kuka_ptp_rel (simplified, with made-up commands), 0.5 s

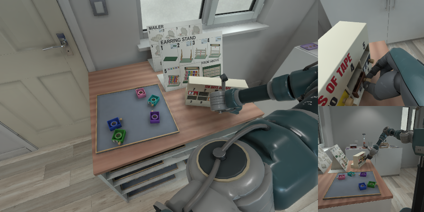R joints 59 116 -107 114 -150 73 11, 154 -678 888, 36 -54 -76, -84 -55 0, 0, tips 15 37 124, 16 57 125, 6 44 65, -10 41 57, -21 41 52. Torso joints 700. Base. Head -50 48. Camera 101 -67 1420, 43 -51 -74, -77 -64 0

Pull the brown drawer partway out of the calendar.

PTP_REL {A1 -0.42, A2 0.65, A3 -0.56, A4 1.86, A5 -0.81, A6 0.61, A7 1.38}
SET_middle({middle_x 0.1, middle_y 1.1, middle_z -0.5})
SET_ring({ring_x 0.4, ring_y 1.8, ring_z -0.7})
SET_little({little_x -0.4, little_y 0.9, little_z -0.6})
